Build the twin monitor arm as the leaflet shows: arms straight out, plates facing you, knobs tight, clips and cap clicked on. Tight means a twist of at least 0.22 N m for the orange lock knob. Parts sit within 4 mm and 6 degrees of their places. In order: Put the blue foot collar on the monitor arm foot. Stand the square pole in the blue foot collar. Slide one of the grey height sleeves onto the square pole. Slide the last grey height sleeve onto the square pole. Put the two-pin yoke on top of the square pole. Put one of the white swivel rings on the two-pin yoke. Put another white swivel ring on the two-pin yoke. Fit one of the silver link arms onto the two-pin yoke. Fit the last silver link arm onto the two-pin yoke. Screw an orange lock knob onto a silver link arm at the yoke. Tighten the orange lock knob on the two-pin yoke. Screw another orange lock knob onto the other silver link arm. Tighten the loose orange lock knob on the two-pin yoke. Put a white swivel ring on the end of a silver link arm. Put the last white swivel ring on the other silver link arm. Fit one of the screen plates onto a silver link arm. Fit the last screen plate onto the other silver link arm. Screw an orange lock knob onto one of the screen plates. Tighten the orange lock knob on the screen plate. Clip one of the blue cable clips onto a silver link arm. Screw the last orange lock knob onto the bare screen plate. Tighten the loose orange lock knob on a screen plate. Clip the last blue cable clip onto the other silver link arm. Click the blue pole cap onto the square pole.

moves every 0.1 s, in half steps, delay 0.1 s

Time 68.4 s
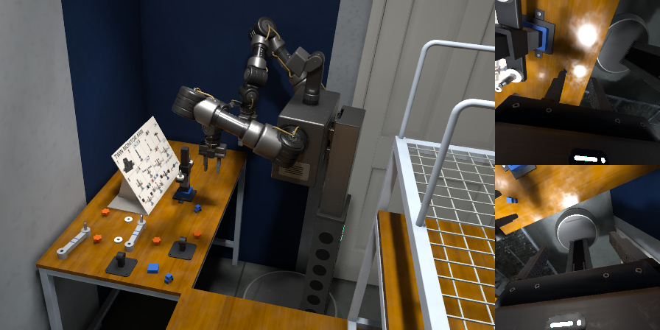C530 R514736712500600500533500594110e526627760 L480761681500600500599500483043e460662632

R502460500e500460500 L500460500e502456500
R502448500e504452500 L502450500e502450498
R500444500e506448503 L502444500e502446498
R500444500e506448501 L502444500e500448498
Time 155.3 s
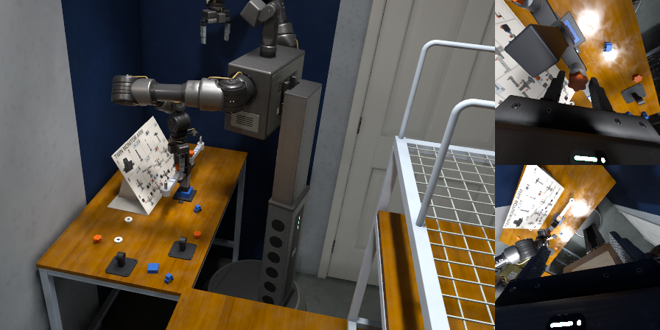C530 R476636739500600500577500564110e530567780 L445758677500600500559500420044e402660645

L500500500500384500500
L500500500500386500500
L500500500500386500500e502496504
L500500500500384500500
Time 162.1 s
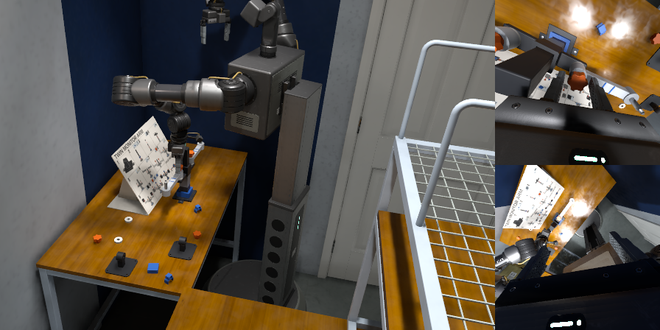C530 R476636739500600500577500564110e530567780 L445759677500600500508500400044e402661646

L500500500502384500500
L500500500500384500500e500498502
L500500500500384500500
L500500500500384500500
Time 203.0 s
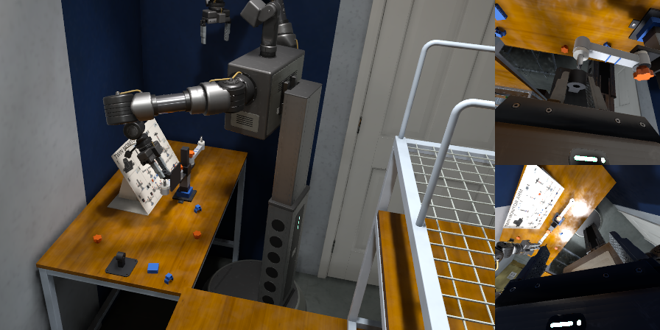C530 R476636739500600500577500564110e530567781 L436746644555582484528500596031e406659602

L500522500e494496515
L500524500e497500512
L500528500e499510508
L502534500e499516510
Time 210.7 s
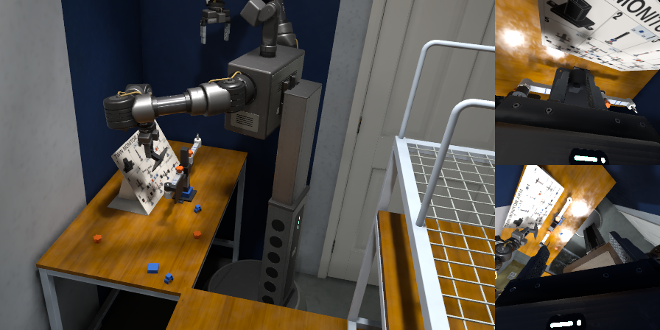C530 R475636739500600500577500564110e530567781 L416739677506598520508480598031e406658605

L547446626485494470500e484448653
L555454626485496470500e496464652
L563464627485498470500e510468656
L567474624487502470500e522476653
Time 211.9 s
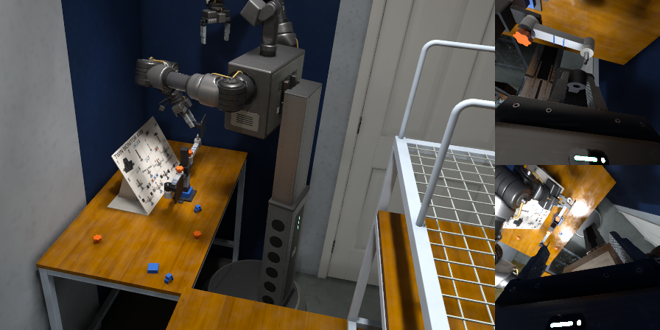C530 R476636739500600500577500564110e530566781 L457737741555583494516496599031e416657685

L504528502
hold
hold
hold
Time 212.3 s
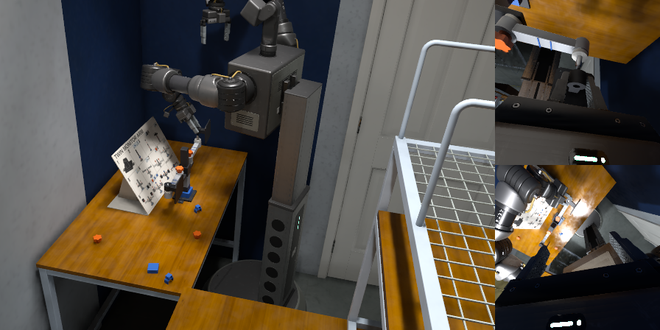C530 R475636739500600500577500564110e530566781 L460744743557582494518495598031e419662689

hold
L500506500
L500514498
L500522498
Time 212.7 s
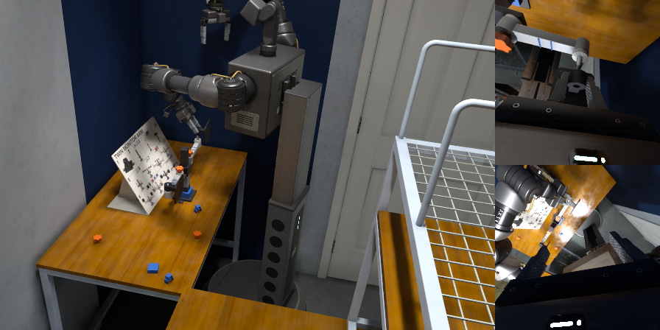C530 R476636739500600500577500564110e530566781 L460744743557582494518495598031e419663689

L500524500
L500530502
L502532502
L502528502
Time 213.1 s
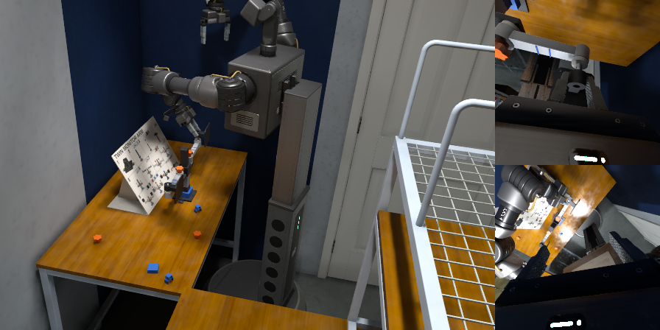C530 R475636739500600500577500564110e530566781 L459749743557582494518495598031e420666689

L502522502
L500518504498500502500
L501514506496500504500
L503514506493500505500
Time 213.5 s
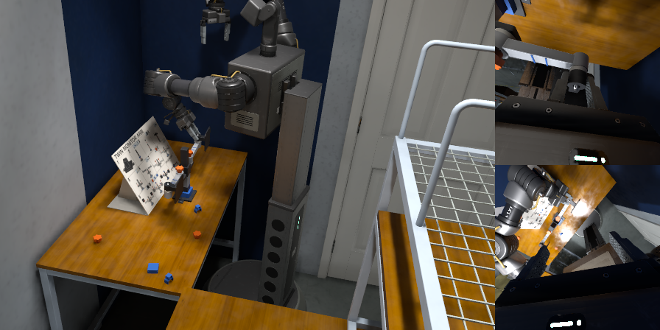C530 R476636739500600500577500564110e530566781 L460754743557582493518495598031e422669691

L503512506493500505500
L502508504
L502502502498500502500
hold
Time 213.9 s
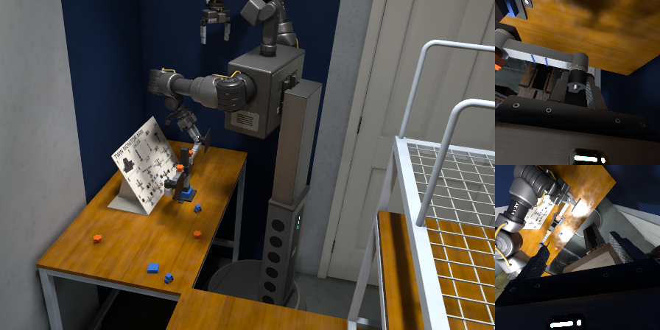C530 R476636739500600500577500564110e530566781 L460757744554584490518500598031e425669695

hold
hold
L500500502500500500512
hold
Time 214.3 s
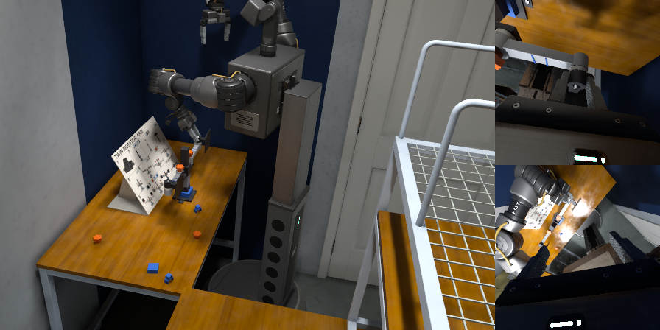C530 R476636739500600500577500564110e530566781 L460757744554584490518500598031e425669695

hold
hold
L492500501
L476500503
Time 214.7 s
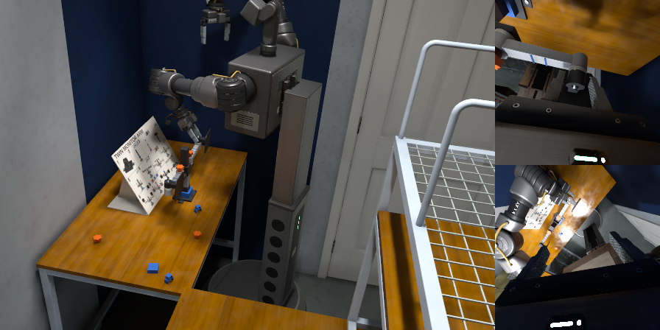C530 R476636739500600500577500564110e530566781 L460757745554584490518500598043e425669696

L450500501500500502504
L420498496500498504500
L417496463495492506500
L437494415493484511500e427482414
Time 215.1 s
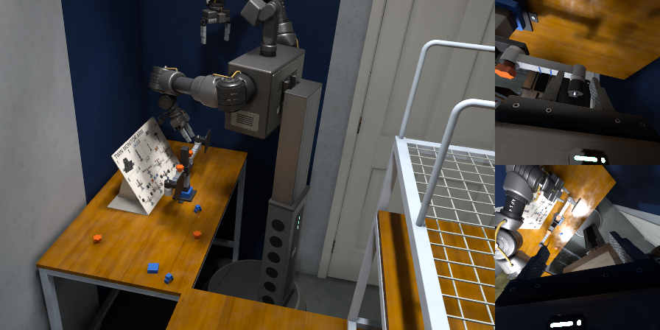C530 R476636739500600500577500564110e530566781 L449757745552585490518501598047e426667697

L459492375490478515500e404482365
L471486358490476517500
L475486355490476515500
L479486355490474515500
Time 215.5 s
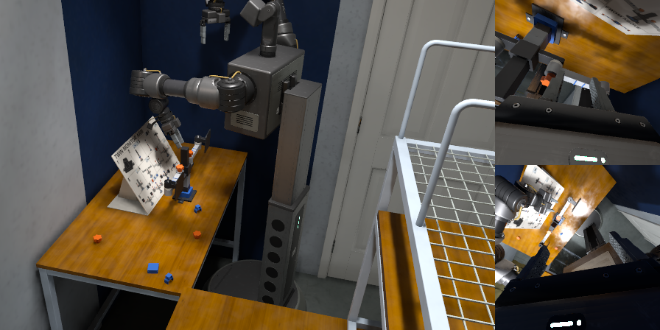C530 R475636739500600500577500564110e530567781 L441755721545589492503508600047e411664676

L479488359490474515500
L478488361490474517500
L473492358490476515500e480480363
L467498358492474515500e490478362
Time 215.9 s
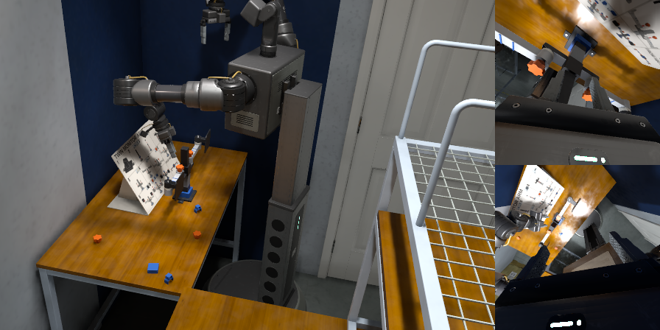C530 R476636739500600500577500564110e530567781 L437753694537593494484513598047e402662647

L457506359492474515500
L448514364492472515500
L439522373494474515500
L430532378494474515500
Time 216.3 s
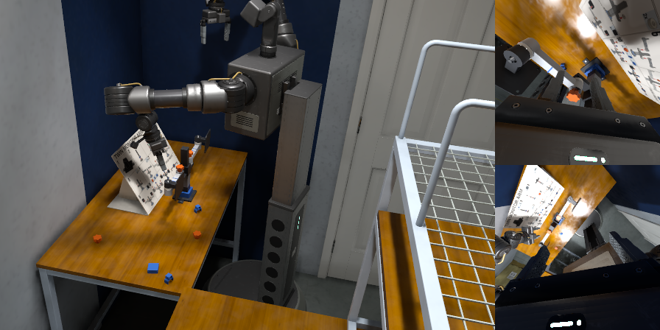C530 R476636739500600500577500564110e530567781 L428754667528596495465515593047e402659620

L421540387494474515500e529504398
L415548392494474515500e529508417
L408552398496474516500e530512427
L406554402499474514500e529516437
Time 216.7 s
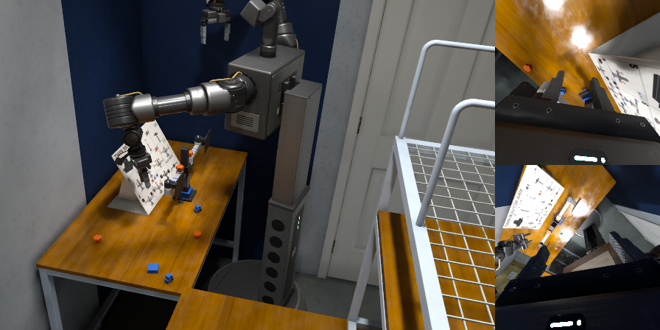C530 R476636739500600500577500564110e530567781 L413762645519598496448513585047e407660600

L406556404499474514500e525518450
L405556406499474514500e525520458
L406556404500474516500e519522468
L405556406500474516500
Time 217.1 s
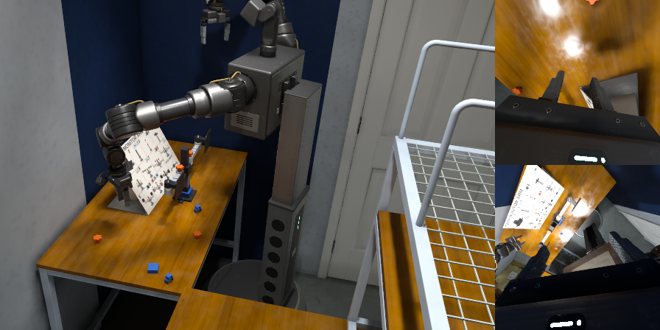C530 R476636739500600500577500564110e530567781 L395773626511599498433509574047e413664589

L407556408501476514500
L413556412501476512500
L430554434501482510500
L459550466501490508500
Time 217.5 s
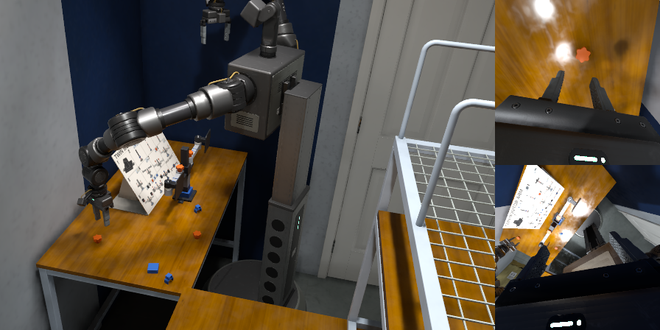C530 R476636739500600500577500564110e530567780 L378784607503600499421503562047e415670587

L485538490
L498520502
hold
hold
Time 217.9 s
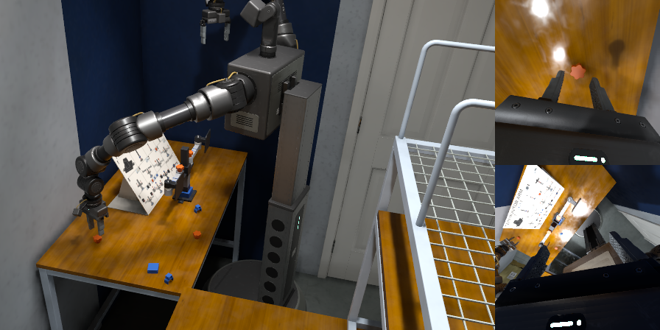C530 R475636739500600500577500564110e530567780 L374790605501600500420500560047e415676589

hold
L500510502
L500522502
L500540502500498500500
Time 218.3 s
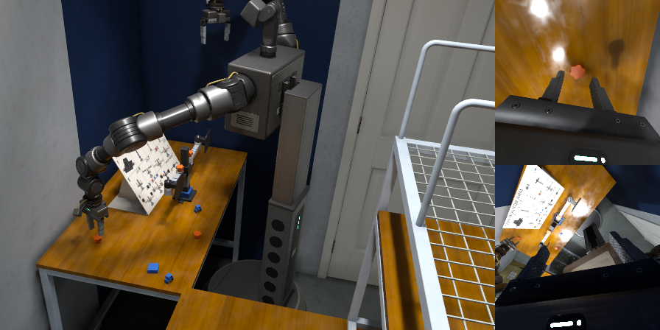C530 R476636739500600500577500564110e530567780 L374791605500600500420500560047e415676590

L500550502
L500546502
L502534500500500500460
L502516498500500500460
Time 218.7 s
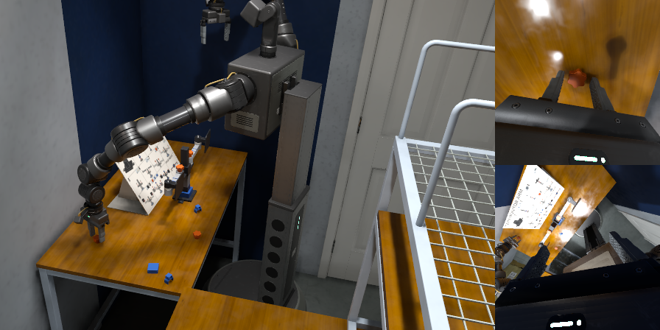C530 R475636739500600500577500564110e530567780 L374800605500600500419500559047e414683594

L502506500500500500460
L500500500500500502466
L500496500
L500482500
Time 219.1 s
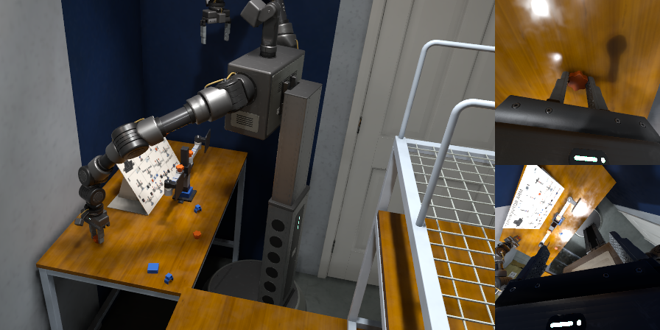C530 R476636739500600500577500564110e530567780 L375801605500600500419500559032e415684595

L502462504
L512436521500498500500e497446470
L527418545500496498500e500436466
L547414573500494498500e499436472
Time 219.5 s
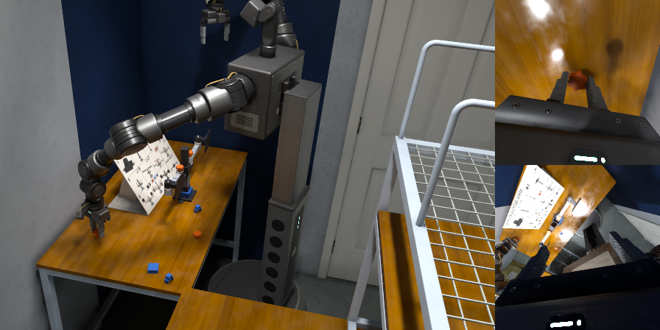C530 R475636739500600500577500564110e530567780 L376793607499600500419500558032e415679591

L559420593500492498500
L567424608500492500500
L567426610500490500500
L565428607500490498500
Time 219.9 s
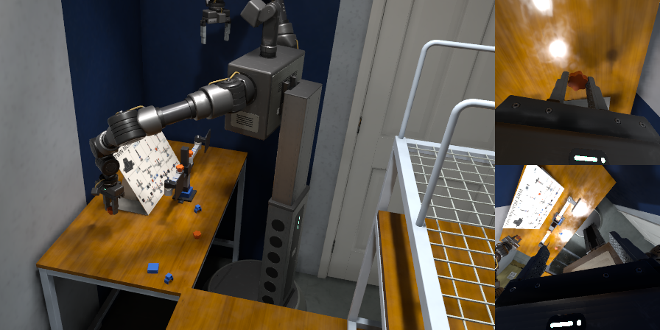C530 R476636739500600500577500564110e530567780 L387777625499600500416499554032e414669587

L565428609500490498500e476472540
L567428608500490498500e470470555
L567428610500490498500
L567430610500490498500
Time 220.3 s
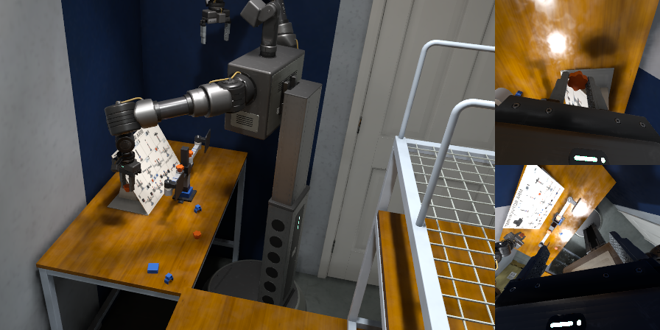C530 R476636739500600500577500564110e530567780 L399763646500600500412500548032e410663593

L567434610500490498500
L569440612500490500500e466464609
L572448614500490500500e468454629
Re502500500 L574456618500490498500e477458640
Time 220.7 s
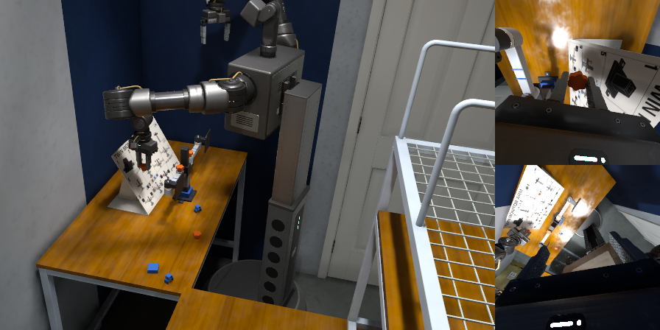C530 R475636739500600500577500564110e530567780 L412751667499600500409499542032e404658610

L576464621500490498500e489460646
L576472621500490498500e502464653
L576478621500488500500e514468656
L576486623500488500500
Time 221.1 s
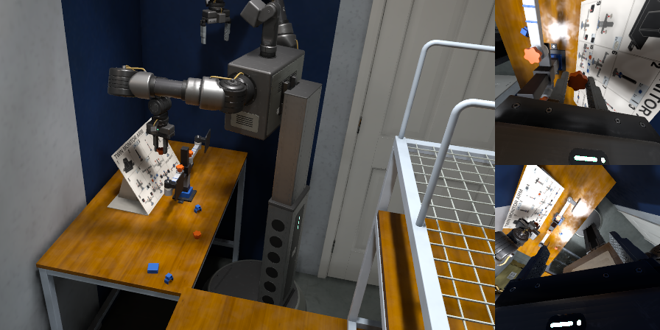C530 R476636739500600500577500564110e531567780 L426744690500600500407500536032e401650638

L576490623500488500500
L578496623500490500500
L578496623500488500500e554500634
L578496623502488500500e569482632
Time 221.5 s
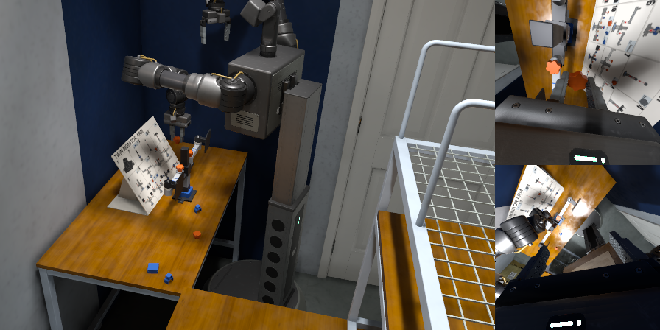C530 R475636739500600500577500564110e530567781 L441743715500600499404500529032e407648667

L576494621502490500500e574480620
L574496616502490500500e579494611
L567502606502490500500e573508592
L545518571
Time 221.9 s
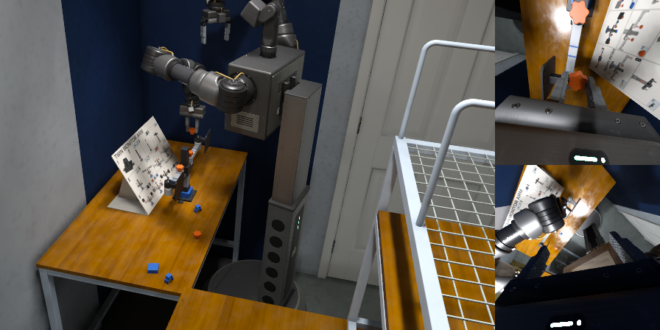C530 R476636739500600500577500564110e531567780 L455742738500600500402500522032e421646692

L521530534
L503526508
L498512500500500498500
hold
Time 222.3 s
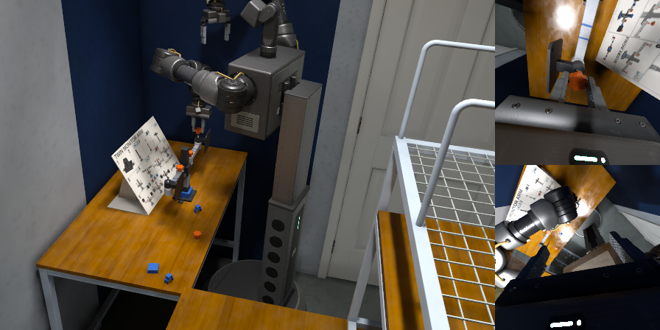C530 R476636739500600500577500564110e531567780 L459746745500600500402499520032e428650700

hold
hold
L502506500
L500514498
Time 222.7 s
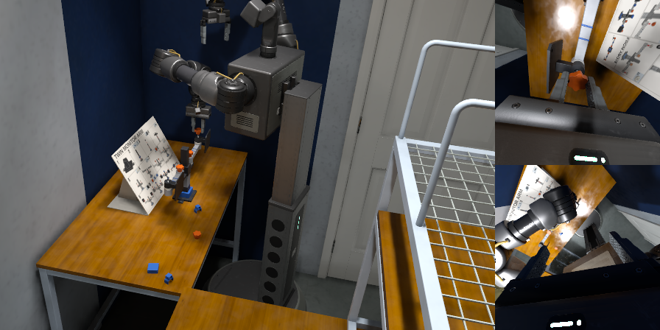C530 R476636739500600500577500564110e531567780 L460746745500600500402500520032e428651700

L500518498
L500514498500506500500
L500508500500542502500
L500504500500582502500
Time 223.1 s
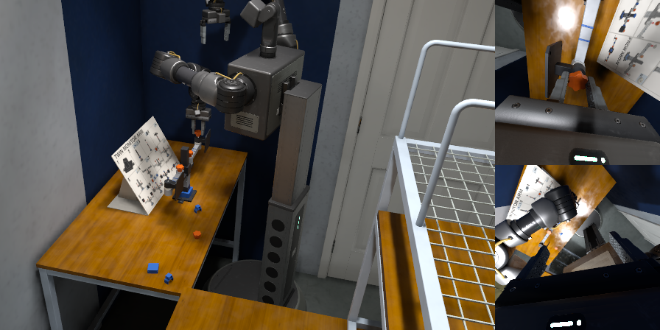C530 R475636739500600500577500564110e531567780 L460749745500600500403500523032e428653700

L500500500500608500500e511468509
L500500500500614500500
L500500500500616500500
L498500500500618500500e506488505
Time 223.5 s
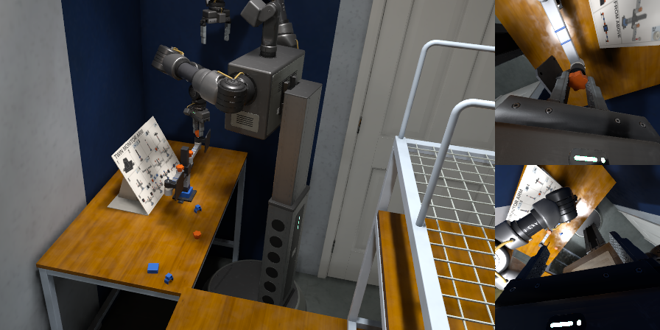C530 R476636739500600500577500564110e530567780 L460750745500600499433500574032e430648702

L498498500502616500500
L500500500502614500500e498498498
L500500500502614500500
L500500500500616500500e500504500
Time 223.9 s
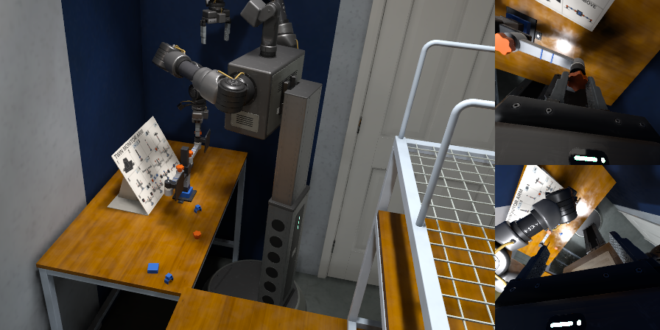C530 R476636739500600500577500564110e530567781 L459750744500600499513501599032e431645703

L500500500500616500500e496502498
L500500502502618500500e496506498
L500500502500618498500e500498500
L500500502500616498500e498500498
